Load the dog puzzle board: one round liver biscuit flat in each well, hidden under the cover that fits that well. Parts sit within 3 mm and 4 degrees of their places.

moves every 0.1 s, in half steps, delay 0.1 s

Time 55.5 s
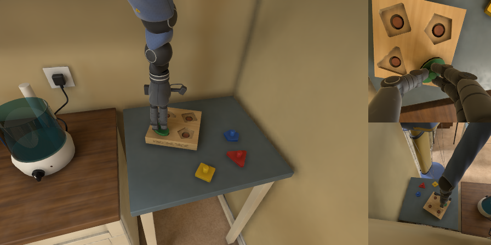C542 R481620380500600500498500400004t500488676i515512678m485516678e459450310

R504510499
R503510497
hold
hold
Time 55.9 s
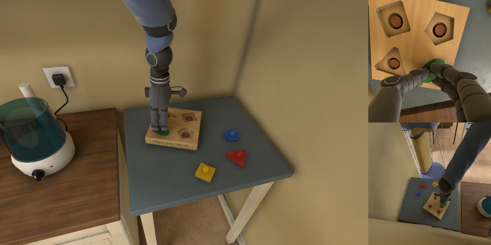C542 R481622380500600500498500400003t500487676i515511678m485515678e459453310

Rt500507497i500495498m500493497
Rt500503499i500498499m500498499
Rt500499500i500501500m500501500
Rt500498500i500502500m500502500
Rt500497500i500504500m500504500
Rt500496500i500505500m500505500
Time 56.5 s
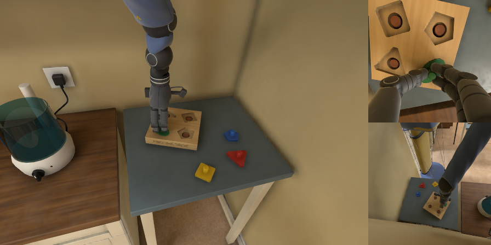C542 R481622380500600500498500400006t500486676i515512677m485517678e459453310

R501496499t500485500i500516500m500514500
R501484499t500482500i500518500m500512500
R503466497t500482500i500513500m500506500
R516458482500496500500t500495501i500504501
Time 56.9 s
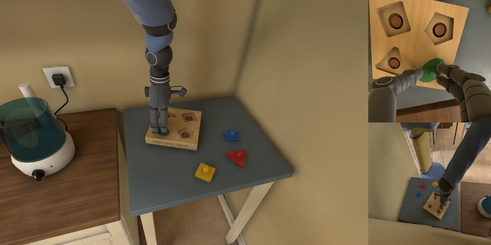C542 R481620380500600500498500400034t500471676i515527677m485529677e459452310

R535462462500490500500t500502501m500498501
R556474440500488500500
R571484426501488499500t500503500
R579494418501488499500i500499500
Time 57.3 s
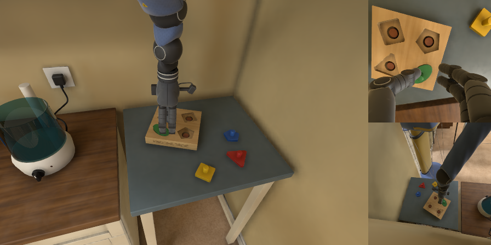C542 R489614371500600500505500400035t500470677i515528678m485527678e458447304

R581500417500488500500e491510481
R581506417497488500500e493516493
R582508418499486499500e493524493
R576514424499486499500
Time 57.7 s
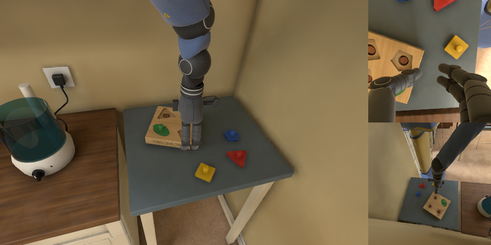C542 R509615352500600501516501401034t500471677i515528678m485527678e455449298

R568520429499488499500
R552524444499490499500
R534526463500490500500e489554488
R518520481e491548487
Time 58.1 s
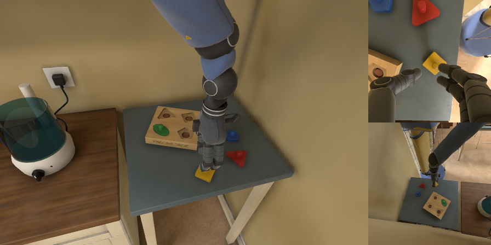C542 R519619341500600500523500403034t500471677i515528678m485527678e454456297

R509506492e495526491
hold
hold
R503508500t500502500i500498500m500497500e497524497
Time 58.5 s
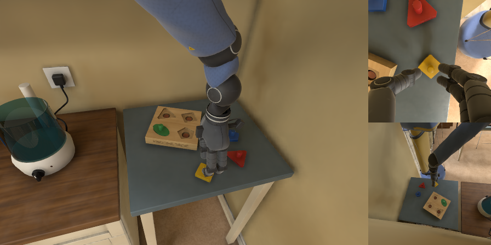C542 R521621339500600500524500403034t500471677i515528678m485527678e452462294

R501520501t500505500i500494500m500494500e495544491
R500526500500498500500t500505500e492552483
R500524497t500505500i500494500m500494500e492552480
R503516497t500505500i500494500m500494500e495538488
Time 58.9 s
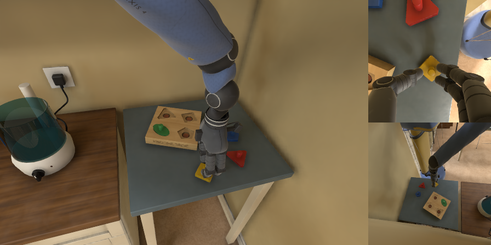C542 R520626340500600500525500403025t500475677i515523678m485522678e451468292

R503510497t500505500i500494500m500494500e497522500
R501504499t500505500i500494500m500494500e500508506
R501500499t500505500i500494500m500494500e498504504
Rt500505500i500494500m500494500e500504500
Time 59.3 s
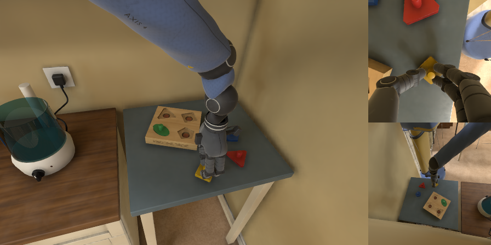C542 R521628340500600500525500403013t500481677i515516678m485516679e451473290

Rt500505500i500494500m500494500
Rt500500499i500497500m500499500
Rt500505498i500496498m500496498
Rt500509496i500494497m500492496
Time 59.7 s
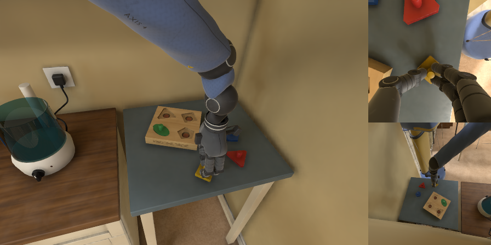C542 R521628339500600500525500403008t500483677i515512679m485513679e451473290

Rt500513495i500492496m500490496
Rm500491496
Ri500492497m500490496
R501494499
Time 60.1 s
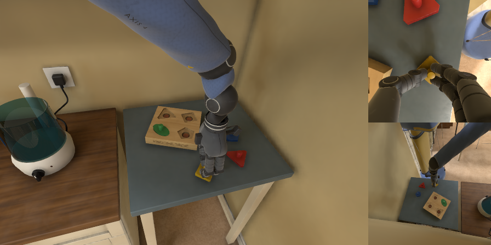C542 R521628340500600500525500403004t500485676i515511678m485512678e451473290

R501484499
R501470501500498500500
R498456515500488500500
R494448535500476500500
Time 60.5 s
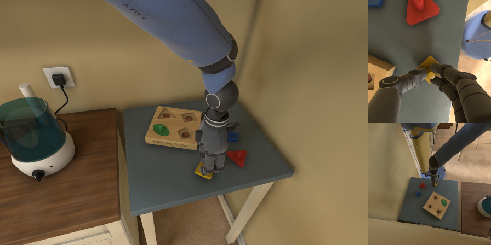C542 R520625340500600500527500404004t500485676i515511678m485512678e451471290

R488452563500472500500
R484462586500470500500
R481470600500470500500
R481478600500470500500e518496554
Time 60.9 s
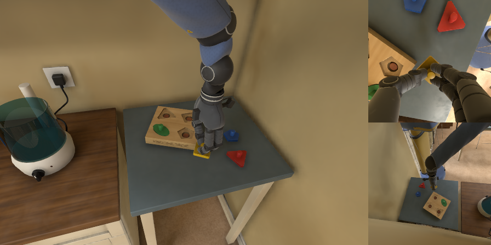C542 R516615358500600500549500413004t500485676i515511678m485512678e453463298

R481482600500470500500e518502554
R479486601501470501500e519510556
R479492601501470501500e521518557
R481498600501470501500e521528555
